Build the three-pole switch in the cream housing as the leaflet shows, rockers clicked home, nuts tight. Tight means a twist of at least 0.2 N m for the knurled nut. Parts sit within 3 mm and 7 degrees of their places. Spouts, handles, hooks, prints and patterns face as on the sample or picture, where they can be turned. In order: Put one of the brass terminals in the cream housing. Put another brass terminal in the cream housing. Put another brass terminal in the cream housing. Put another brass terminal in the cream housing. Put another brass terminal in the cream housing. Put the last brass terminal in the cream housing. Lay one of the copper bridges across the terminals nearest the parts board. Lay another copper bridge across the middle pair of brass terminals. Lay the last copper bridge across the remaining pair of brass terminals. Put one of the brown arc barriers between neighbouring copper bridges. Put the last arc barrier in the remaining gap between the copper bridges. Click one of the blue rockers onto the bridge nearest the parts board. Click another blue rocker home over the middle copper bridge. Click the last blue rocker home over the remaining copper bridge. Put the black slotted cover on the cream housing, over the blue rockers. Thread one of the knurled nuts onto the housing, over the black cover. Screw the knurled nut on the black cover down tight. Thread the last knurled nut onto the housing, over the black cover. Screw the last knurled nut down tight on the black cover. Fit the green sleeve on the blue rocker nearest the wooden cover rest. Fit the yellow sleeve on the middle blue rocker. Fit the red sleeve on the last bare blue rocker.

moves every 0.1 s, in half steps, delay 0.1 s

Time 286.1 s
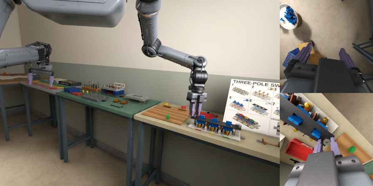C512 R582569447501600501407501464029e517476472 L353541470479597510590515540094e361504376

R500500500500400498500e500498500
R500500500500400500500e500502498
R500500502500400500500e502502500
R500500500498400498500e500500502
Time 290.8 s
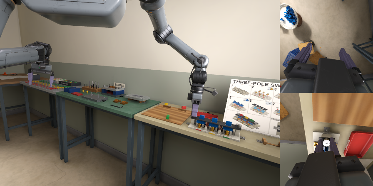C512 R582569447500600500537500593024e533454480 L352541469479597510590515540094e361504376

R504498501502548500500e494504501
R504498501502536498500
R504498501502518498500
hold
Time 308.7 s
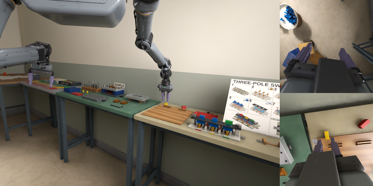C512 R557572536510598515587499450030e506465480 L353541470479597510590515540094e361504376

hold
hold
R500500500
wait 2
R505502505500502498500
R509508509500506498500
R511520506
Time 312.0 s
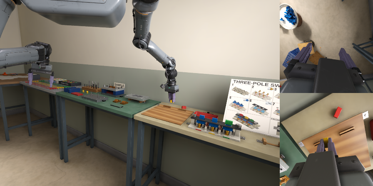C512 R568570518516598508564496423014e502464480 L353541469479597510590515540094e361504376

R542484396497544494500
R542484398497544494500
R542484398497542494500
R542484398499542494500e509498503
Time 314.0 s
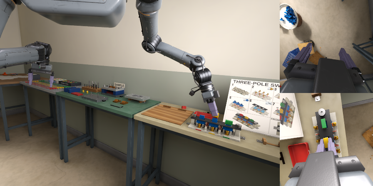C512 R604562432534591477445500417014e517470476 L353541470479597510590515540094e361504376

hold
R500500500
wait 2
R502504502505500507500
R504506501508500513500
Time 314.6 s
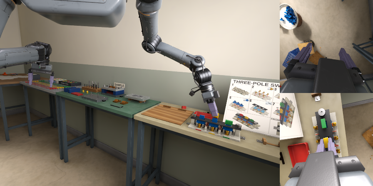C512 R604563432533592478445500417014e517470476 L352541470479597510590515540094e361504376

R506508499506500509500
R502510500
R496508499
R495502495
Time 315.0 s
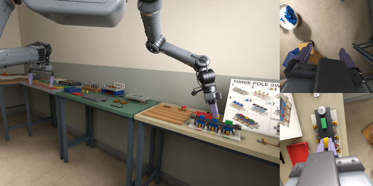C512 R605564432529594481445500417014e523470475 L353541470479597510590515540094e361504376

R493502493
R495502493
R495502497
R496504503
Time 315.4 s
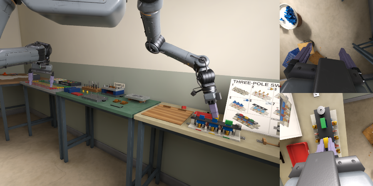C512 R604564431529594482445501416014e522470475 L353541470479597510590515540094e361504376

R495504505
R493502507
R491502508
R491504508
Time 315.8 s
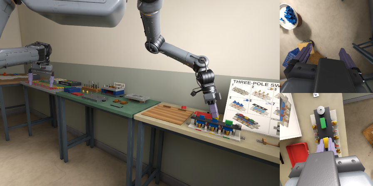C512 R604565431529594481445500417014e521470475 L353541469479597510590515540094e361504376

R495506505497500496500
R496508503494500491500
R496506501
hold
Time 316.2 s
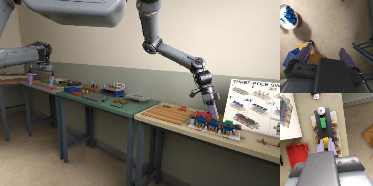C512 R604565432534591478445500417014e518471475 L353541470479597510590515540094e361504376

R496504501500500502500
hold
hold
R496508501
R496514501
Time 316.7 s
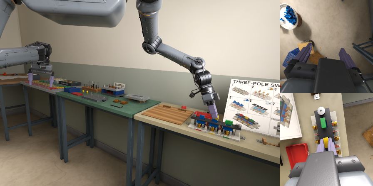C512 R604565432534591478445500417014e518471475 L353541470479597510590515540094e361504376

R496522501
R494528501
R494528501
R494522501
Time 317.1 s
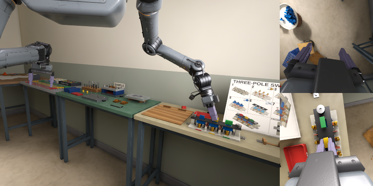C512 R604568431534591477445500417014e518473474 L353541470479597510590515540094e361504376

R492522501
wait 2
R492516501
R492512501
R492506501
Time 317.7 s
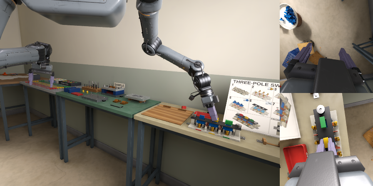C512 R604568431535591477445500417014e517473474 L353541470479597510590515540094e361504376

R492502501503500504510
hold
R494502499
hold
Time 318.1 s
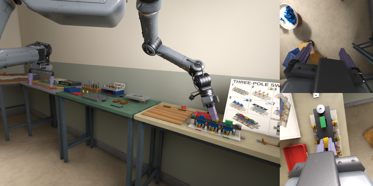C512 R604568432534591478445500417014e517473474 L353541470479597510590515540094e361504376

hold
R502498502
hold
R500494500
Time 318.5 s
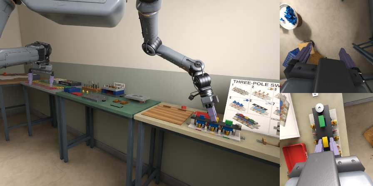C512 R603569431533592478445500417024e517473474 L353541470479597510590515540094e361504376

R500484500
R500470502e500482512
R499462506e501476516
R498470525503500504500
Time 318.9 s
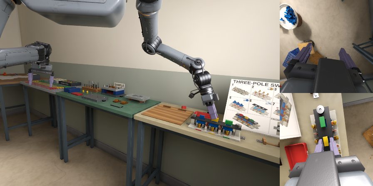C512 R603565432533592478445500417024e517471476 L353541469479597510590515540094e361504376

R494486548505500507500
R491496572506500511500
R488500591506500513500
R486500602508500513500
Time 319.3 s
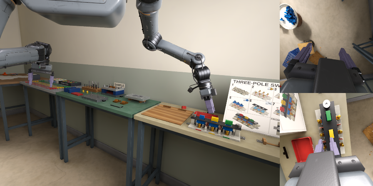C512 R602561442529594481445500417024e518465479 L353541469479597510590515540094e361504376

R486502602510500513500e516464514
R486502602510500513500
R486500604508500515500
R486500604508500515500
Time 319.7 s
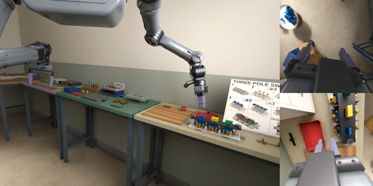C512 R599561464519597487445500417024e521458482 L353541470479597510590515540094e361504376

R486500602510500513500
R486502602510500513500
R488502599508500513500
R488502591508500513500
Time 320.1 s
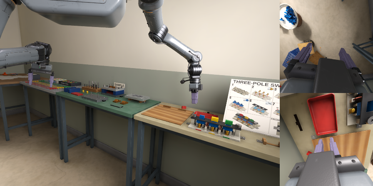C512 R596561488509599494445500417024e527453482 L353541470479597510590515540094e361504376

R488504579508500511500
R492506552505500507500
R496506527505500505500
R500504510
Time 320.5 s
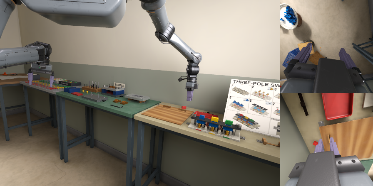C512 R593562505501600499445499417024e536453479 L353541470479597510590515540094e361504376

hold
hold
hold
hold
L500504500
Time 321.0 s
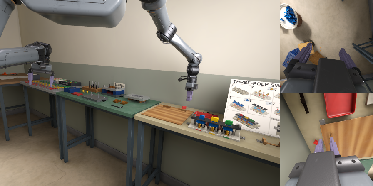C512 R593562506500600500445500417024e538453478 L353541470479597510590515540094e361504376

Re495496507 L500514500e502514498
R500498500e492500511 L500522500e500524500
Re488508512 L500528500e498530500
Re488510512 L500530500e498532500
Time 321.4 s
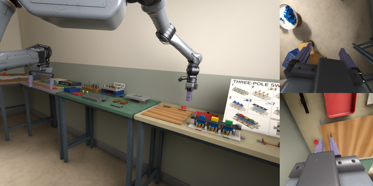C512 R593562506500600500445500417024e537453480 L353544470479597510590515540094e362507376

R498500500e488512512 L500534500e500536500
R500500500e487512510 L500534500e500536500
Re491512509 L500532500e500534500
R500500500e493510507 L500528500e500528500
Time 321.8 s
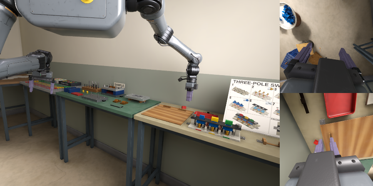C512 R593562506500600500445500417024e534456482 L353552470479597510590515540094e361515376

Re495508505 L500520500e500520500
R500502500 L500512500e500512500
hold
hold
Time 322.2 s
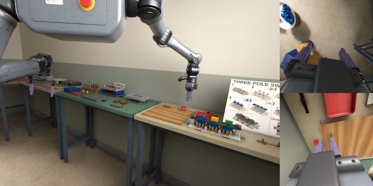C512 R593562506500600500445500417024e533457483 L353556470479597510590515540094e361520376

R499504506500492498506
R497510517499480494500
R490522536500456486500
R487532557499434480500
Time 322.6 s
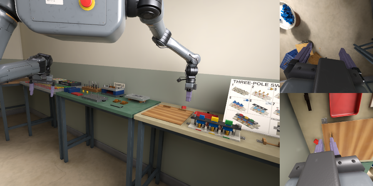C512 R593564509503600500455502411024e532459483 L353556470479597510590515540094e361520376

R482536566496426476500
R486534561494428477500
R489524542493450483500
R496514523496474490500
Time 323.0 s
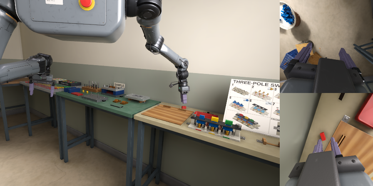C512 R589571522519598502507501400030e522469483 L352556470479597510590515540094e361520376

R502506510499490496500
R502504502
R502504500500500500500
hold
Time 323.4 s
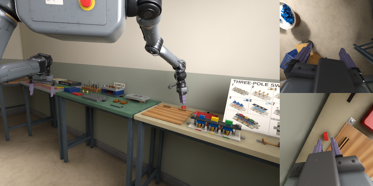C512 R589573524522598503515500401030e521471482 L353556470479597510590515540094e361520376

hold
hold
R502504502
R507508503
R509518503
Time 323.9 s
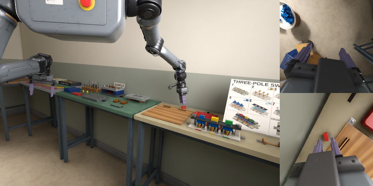C512 R590574524522598503515500401030e522472482 L353556470479597510590515540094e361520376

R508528501
R508532501
R508530501
R504520501
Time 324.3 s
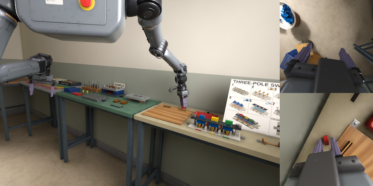C512 R592580524522598503515499401030e528475479 L353556469479597510590515540094e361520376

R502510500
R500504500
hold
hold
R500500500500500500470
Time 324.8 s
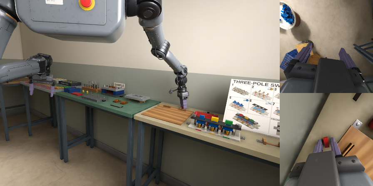C512 R592582525522598503515500401030e531477478 L353556470479597510590515540094e361520376

hold
hold
hold
hold
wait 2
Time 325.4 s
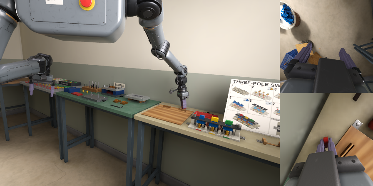C512 R592582525522598503515500401015e531477478 L353556470479597510590515540094e361520376

hold
R500492500
R500484500
R499472496500502500500
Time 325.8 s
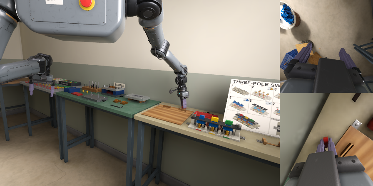C512 R592581524522598503515500401014e530476478 L353556469479597510590515540094e361520376

R499464484500504500500
R499468458500512502500e455478520
R499478431500518502500e452480518
R498482413500522500500
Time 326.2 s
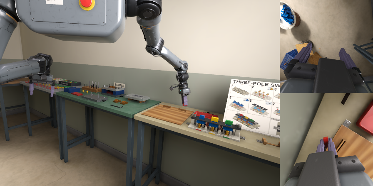C512 R592574518521598502508501400014e522472482 L353556470479597510590515540094e361520376

R496480403498524500500
R496478399498524502500
R498480399498524502500
R500480401498526500500e485492505
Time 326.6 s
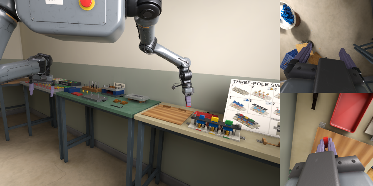C512 R591569496520598498490500400014e512470484 L353556470479597510590515540094e361519376

R498480399498526500500e490490504
R498480399500524500500e494496501
R498480399500524500500e500500500
R498480399498524500500e508500501
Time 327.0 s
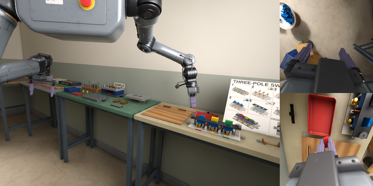C512 R591565474520598495471500404014e509469485 L353556470479597510590515540094e361519376

R498480401498524500500e514500500
R498480401498524498500e518502497
R499482405498524498500
R497494421500522500500
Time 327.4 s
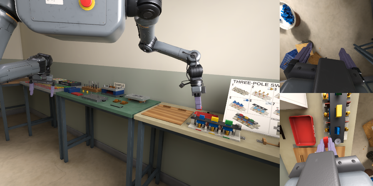C512 R590560451519598490454500411014e512469485 L353556470479597510590515540094e361519376

R499506443500516500500
R499512470498508500500
R500512488498504500500
R500510498
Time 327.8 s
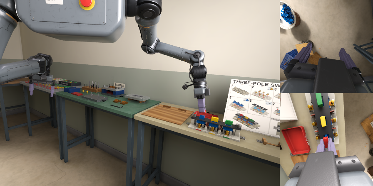C512 R590561441518598488445499416014e516471483 L353556469479597510590515540094e361519376

R502508500
hold
hold
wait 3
R498504498497500492500
